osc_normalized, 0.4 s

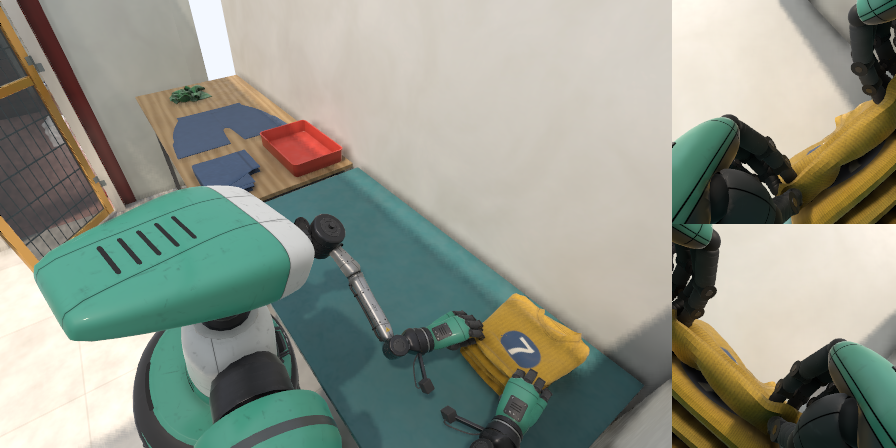R 601 -213 889, 74 24 -62, 55 32 77, 6, tips 15 39 123, 22 60 126, 4 61 126, -13 58 122, -29 59 109. L 583 -76 887, 77 -7 -64, -62 16 -77, 3, tips 18 -41 122, 20 -61 126, 4 -58 124, -13 -57 122, -28 -59 109. Base. Camera 73 -381 1717, 30 69 -66, 91 -42 -2

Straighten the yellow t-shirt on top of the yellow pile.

[-0.031, -0.002, 0.015, 0.000, 0.000, 0.000, 0.56, 0.000, -0.026, 0.002, -0.004, 0.020, 0.001, -0.002, 0.011, -0.002, 0.000, 0.011, -0.004, 0.005, 0.010, 0.001, -0.024, -0.007, 0.016, 0.000, 0.000, 0.000, 0.56, -0.003, 0.026, 0.004, 0.001, -0.017, 0.003, 0.000, -0.016, 0.002, -0.001, -0.020, -0.008, 0.005, -0.015, 0.000, 0.000, 0.000, 0.000]
